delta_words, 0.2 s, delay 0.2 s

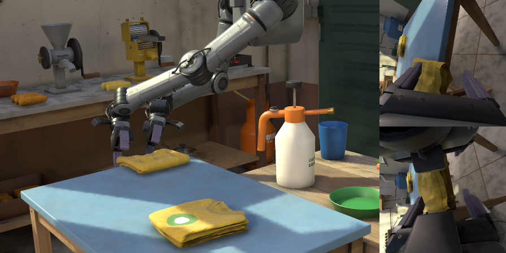R -160 541 1869, -11 48 -87, -33 81 49, 94. L -258 541 1803, 9 54 -83, -33 81 49, 94. Base. Camera 1337, -1 24 97, 100 6 0

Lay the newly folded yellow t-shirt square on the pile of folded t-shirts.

R right 11 down 13 near 15 tipnear 4 tipright 2 L right 11 down 12 near 16 tipnear 4 tipright 2 B500500500
